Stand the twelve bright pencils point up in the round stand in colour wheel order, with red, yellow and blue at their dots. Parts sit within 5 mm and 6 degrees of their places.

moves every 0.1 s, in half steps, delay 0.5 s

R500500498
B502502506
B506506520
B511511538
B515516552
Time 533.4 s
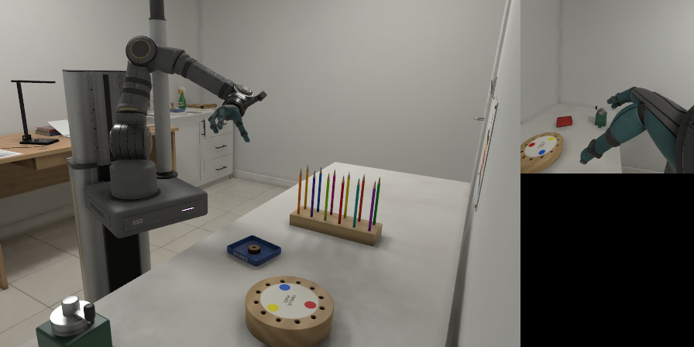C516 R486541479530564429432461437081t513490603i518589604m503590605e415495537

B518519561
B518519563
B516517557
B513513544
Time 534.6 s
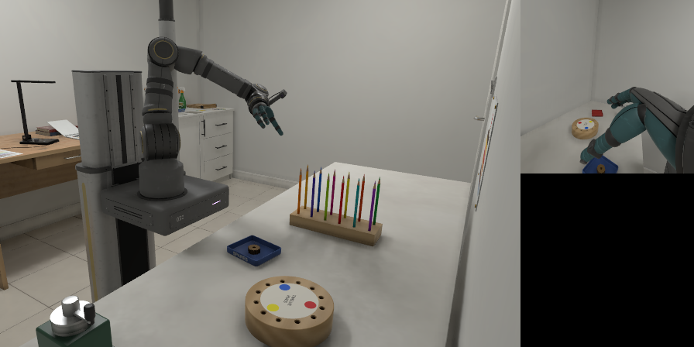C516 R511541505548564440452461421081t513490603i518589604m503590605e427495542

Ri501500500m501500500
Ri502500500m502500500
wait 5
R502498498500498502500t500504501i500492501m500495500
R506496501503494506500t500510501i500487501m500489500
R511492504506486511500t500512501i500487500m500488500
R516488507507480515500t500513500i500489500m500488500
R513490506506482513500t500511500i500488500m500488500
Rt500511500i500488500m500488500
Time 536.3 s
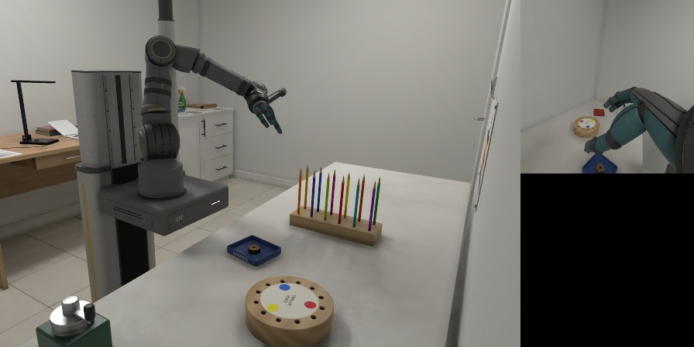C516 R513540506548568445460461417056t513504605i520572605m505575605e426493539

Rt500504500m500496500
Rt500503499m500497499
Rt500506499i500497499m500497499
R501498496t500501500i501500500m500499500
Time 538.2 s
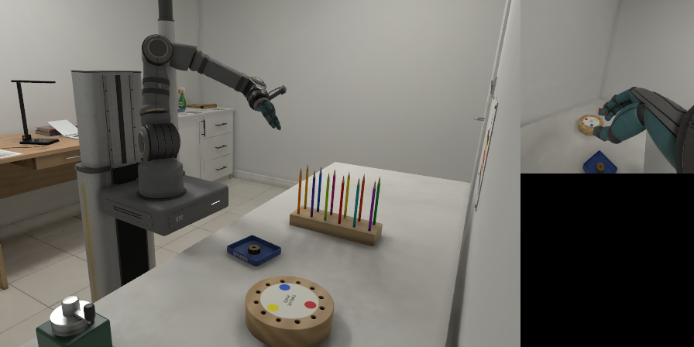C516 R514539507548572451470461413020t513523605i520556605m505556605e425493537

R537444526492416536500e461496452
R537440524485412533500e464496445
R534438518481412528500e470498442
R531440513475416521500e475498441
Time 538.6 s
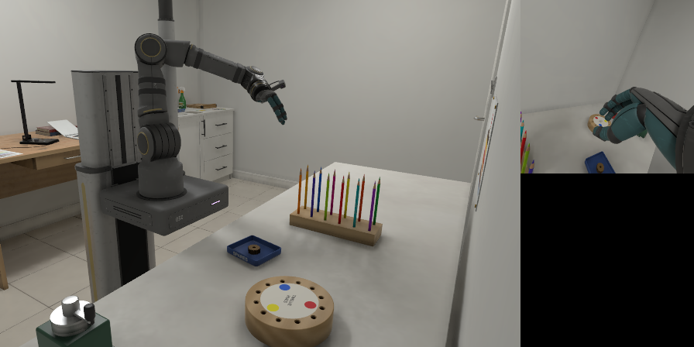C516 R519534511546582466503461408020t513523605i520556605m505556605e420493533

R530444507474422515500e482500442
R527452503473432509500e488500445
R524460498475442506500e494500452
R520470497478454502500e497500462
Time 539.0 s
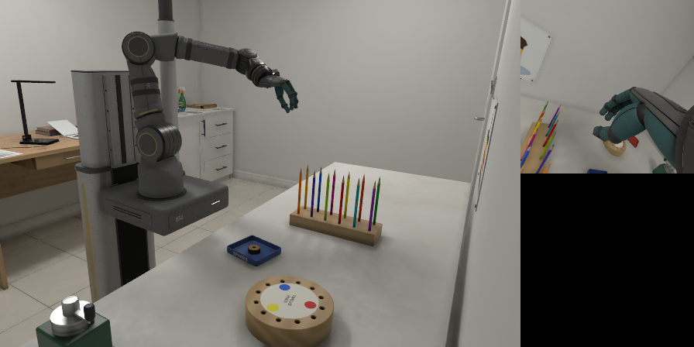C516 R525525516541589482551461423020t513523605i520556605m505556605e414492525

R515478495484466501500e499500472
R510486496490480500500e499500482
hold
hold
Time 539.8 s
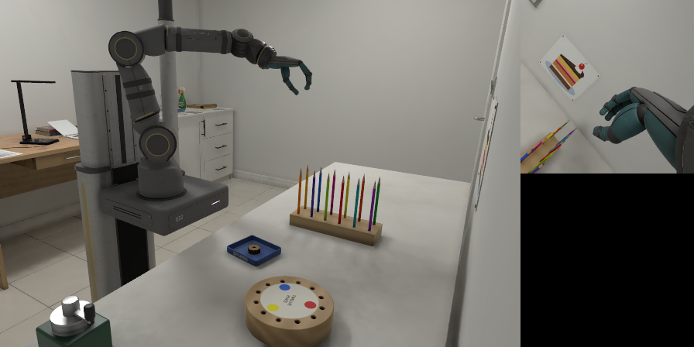C516 R531514518543589485584454470020t513523605i520556605m505556605e412492513

R502522498e500524500
R499538496e500540500
R499554496e498550500
R500566498e498556500
R502566498e498558500
R502564498e500558500
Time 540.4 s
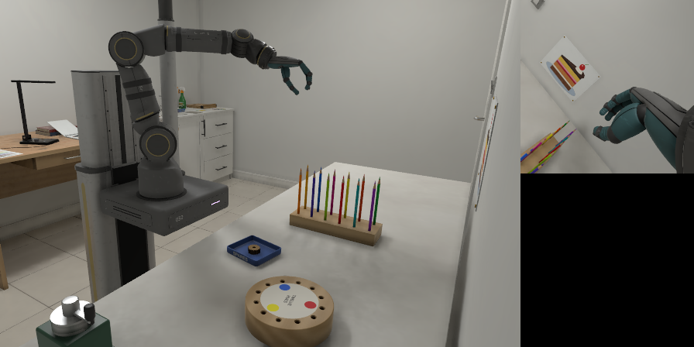C516 R531516518543589485584454471020t513523605i520556605m505556605e412493513

R502558498e500558500
R500560498e500558500
R500558498e498558500
R500558498e498558500
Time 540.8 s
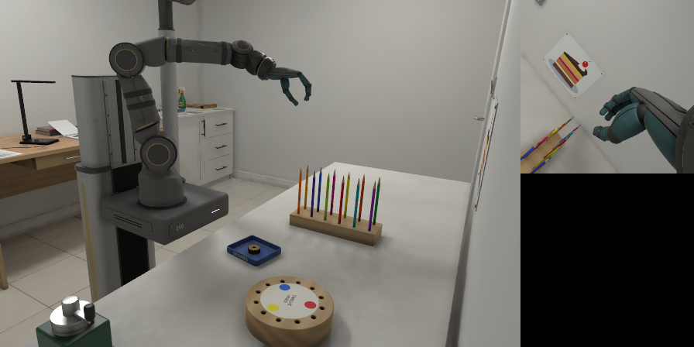C516 R531526518543589485584454471020t513523605i520556605m505556605e412501513

R502554498e500558500
R502556498e500558500
R502556498e500558500
R500558498e500558500
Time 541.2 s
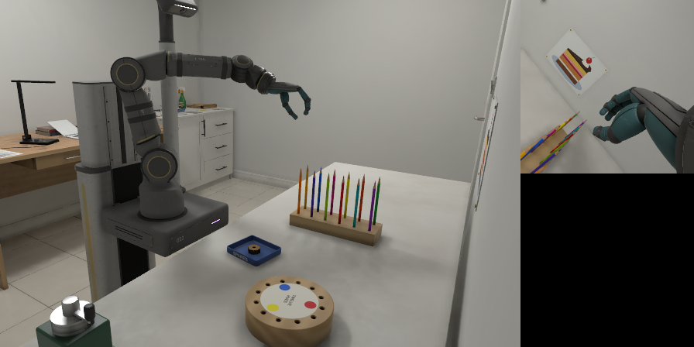C516 R531535518543589485584454471020t513523605i520556605m505556605e412510513

R500556498e500558500
R500550498e500558498
R500538498e502552498
R502524498e502536498
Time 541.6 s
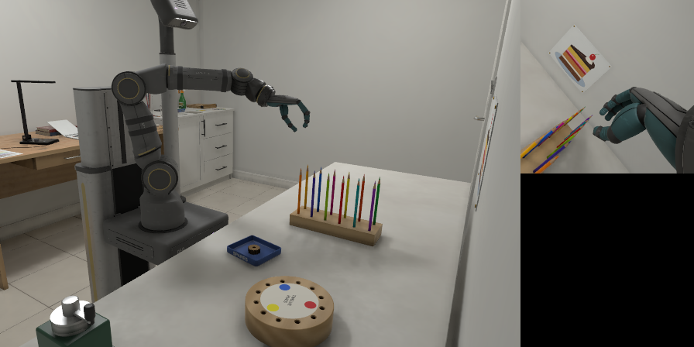C516 R531544518543589485584454471020t513523605i520556605m505556605e412519513

R502510498
hold
hold
hold
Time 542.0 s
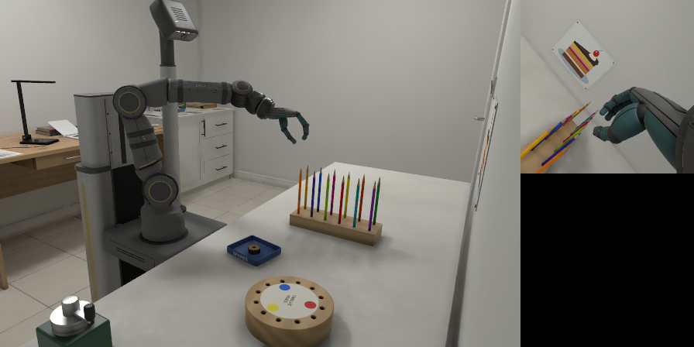C516 R531552518543589485584454470020t513523605i520556605m505556605e412528513

R505508493t500505500i500495500m500495500
R508518490
R510540490t500505500i500495500m500495500
R509562492t500505500i500495500m500495500
R505578495t500502500i500499500m500499500
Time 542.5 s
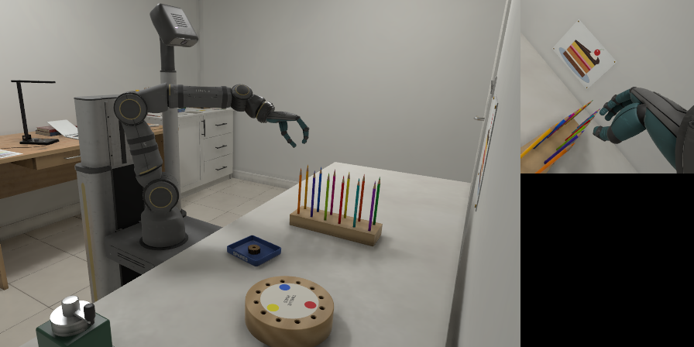C516 R531553518543589485584454470020t513523605i520556605m505556605e412531513

R501588496t500502500i500499500m500499500
R499590496i500499500m500499500
R499588496t500502500
R500574498i500498500m500498500
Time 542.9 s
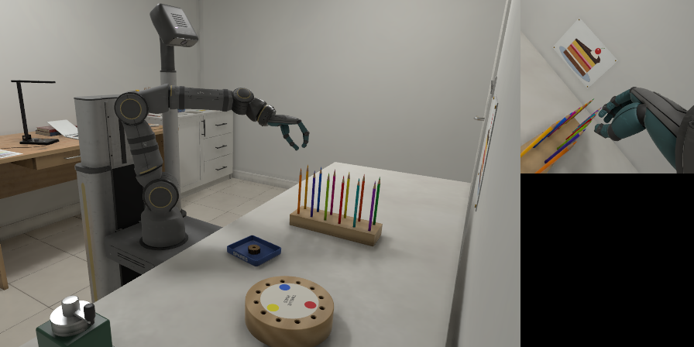C516 R533558517543589485584454471009t513529605i520550605m505550605e413531513

R500556498t500502499
R500534500t500501500
hold
hold
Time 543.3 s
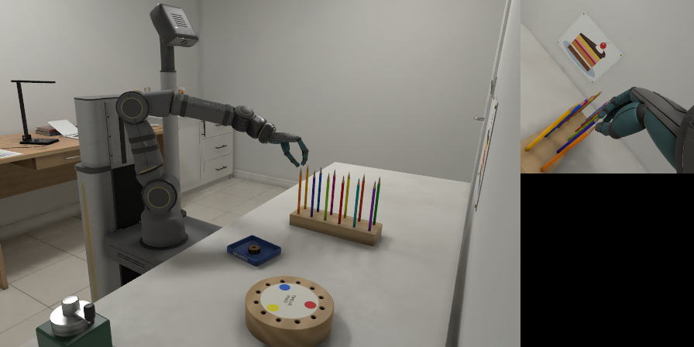C516 R533572516543589485584454470005t513531605i520548605m505548605e413530516

hold
Rt499500500
hold
Rt500501500m500497500
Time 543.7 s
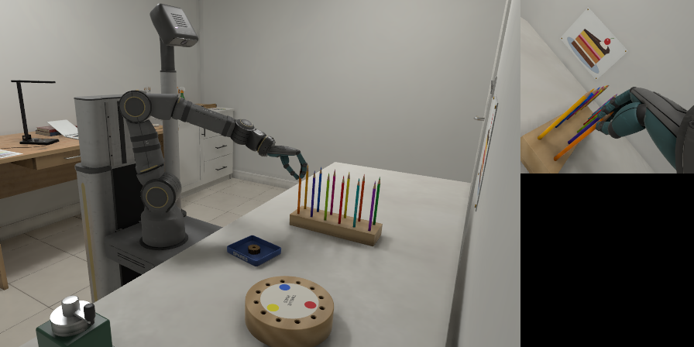C516 R533579516543589485584454471004t513531605i520548606m505548605e414530518

Rt500503499i500498499m500499499
Rt501507498i500496499m500498499
Rt501507498
Rt501505498m500498499
Rt500503499i499498499
hold
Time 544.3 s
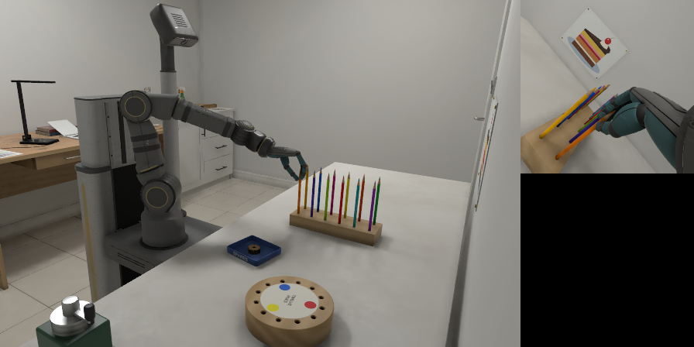C516 R533579516543589485584454471003t513531605i520547605m505547606e414530518

hold
R501486496504500510500
R503472495507500519500
R505456495511500529500
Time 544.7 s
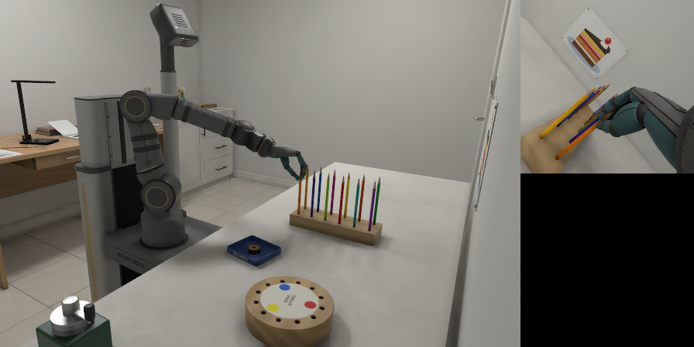C516 R533579516543589485584454471000t513534604i520546605m505547605e414530518

R506446497512500532500
R504444499511498529500
R502448502
R500464500504498510500
hold
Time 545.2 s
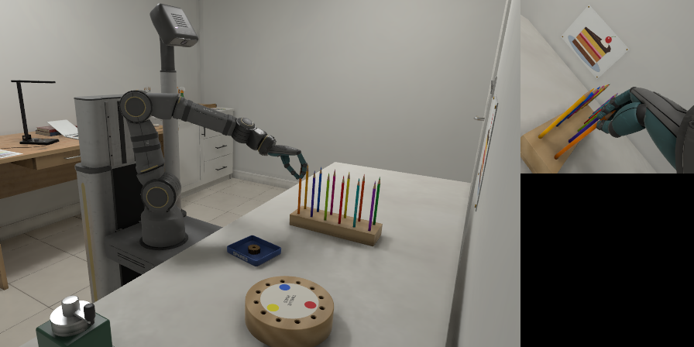C516 R533577516538591486586460469000t513534604i520546605m505547605e416530516

hold
hold
hold
R500496488
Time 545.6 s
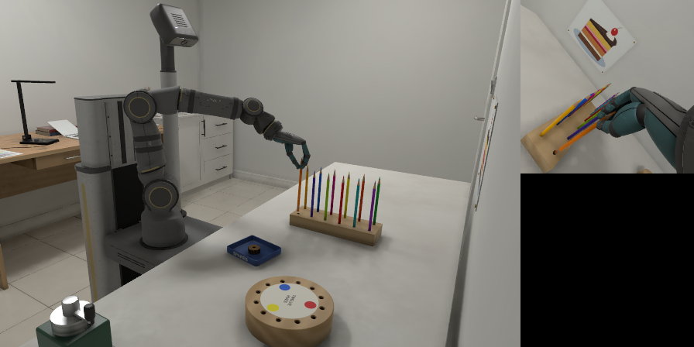C516 R533569516525596492591474468000t513534604i520546605m505546605e419529514

R497494472
R494488444499504496500
R490484419497510492500
R487480393494516487500
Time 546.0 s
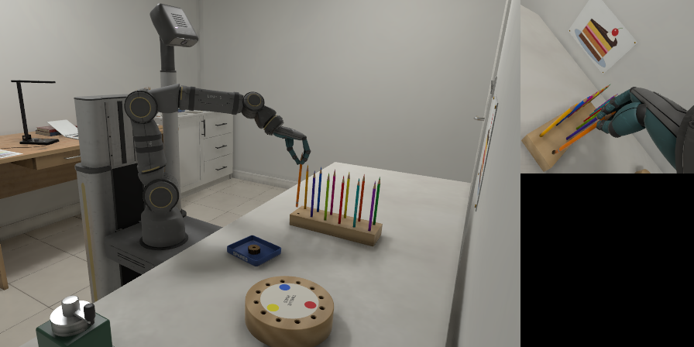C516 R533567516524597492591475468000t513534604i520546605m505546605e419529513

R484480375491522481500
R482480363488526478500
R481484359486530478500e481504509
R483484357486534480500e494500511
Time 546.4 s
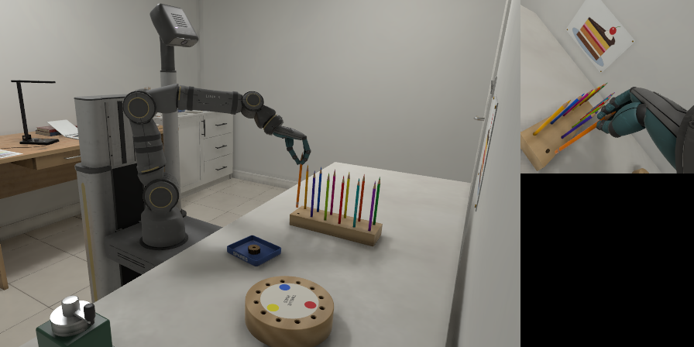C516 R532566510525596491590473467000t513534604i520546605m505546605e418529513

R483488357487536482500
R485490356490540488500
R485492356492540491500
R487494356495542495500
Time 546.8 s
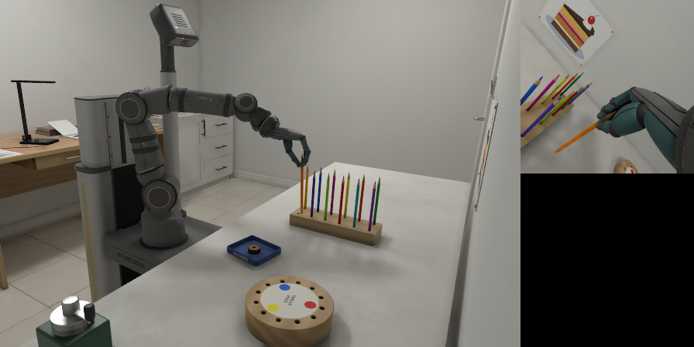C516 R530562489534592482582462457000t513534604i520546605m505546605e414530514

R487496356497542496500
R487498356498542498500
R487498356498542500500
R487500354502542502500
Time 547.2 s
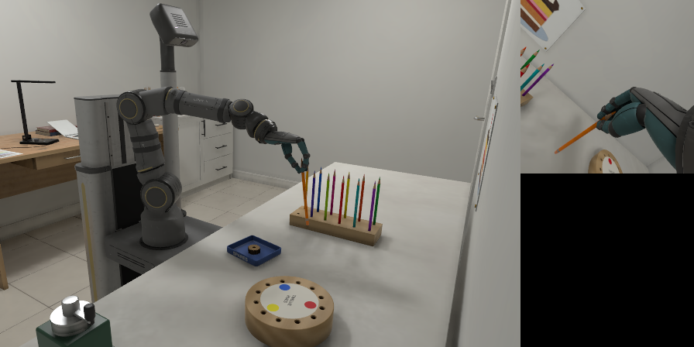C516 R528561466536588469568453444000t513534604i520546605m505546605e417530516

R487502354507540503500
R486506352511538506500
R486506352516536507500
R488510352520532509500
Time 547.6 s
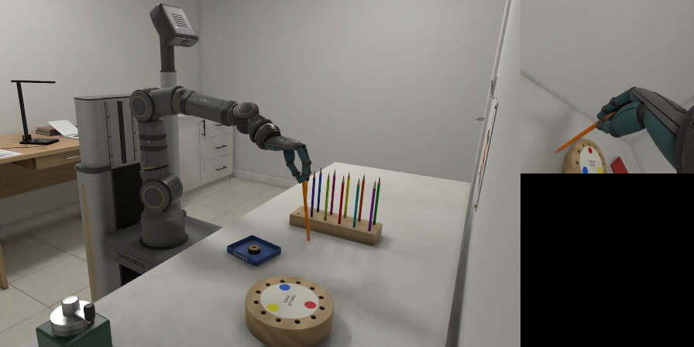C516 R526560443529587461554451431000t513534604i520546605m505546605e427528514

R489512354520530509500
R490516360517524507500
R489520370513518504500
R490522394508510501500
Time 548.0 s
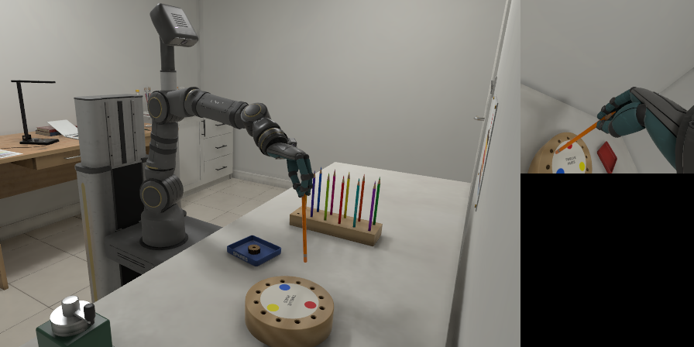C516 R524561420518590461539457418000t513534604i520546605m505546605e442530508

R490524421
R494522452
R496520476
R499514492
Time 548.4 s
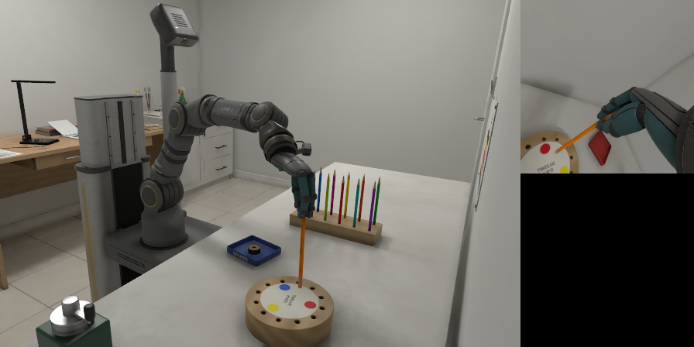C516 R522563398508595469527468409000t513534604i520546605m505546605e457539494

R500510498
hold
hold
hold
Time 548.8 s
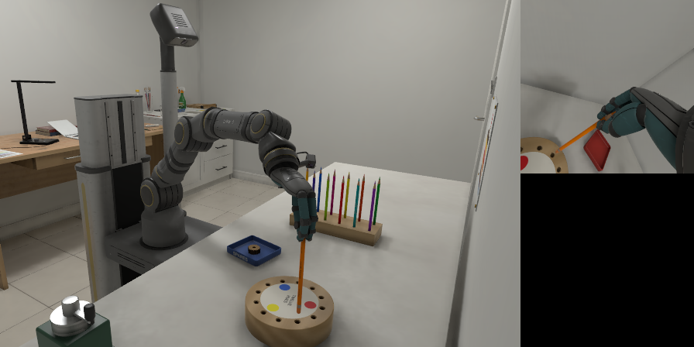C516 R521567388508595470526470408000t513534604i520546605m505546605e460544486

hold
hold
hold
R500500500
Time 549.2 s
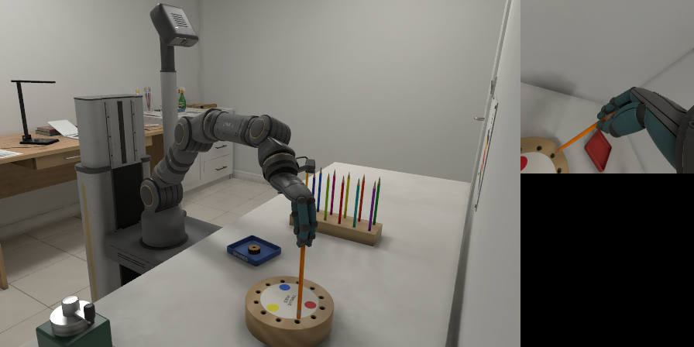C516 R521568388508595470526469408000t513534604i520546605m505546605e460544487

hold
R500500502
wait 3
R498502502
R497506505
R497508505
R498508502
R498508502
R500510500
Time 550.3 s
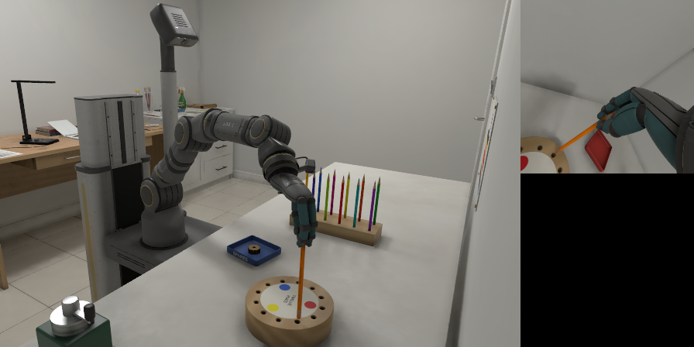C516 R521569388508595470526469408000t513534604i520546605m505546605e460544487

R500510500
R500512500
hold
hold
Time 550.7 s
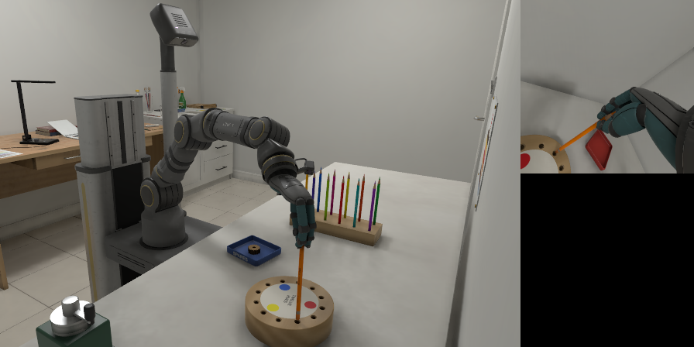C516 R520570389508595470526469408000t513534604i520546605m505546605e460543488

hold
hold
R500516498
R499530496
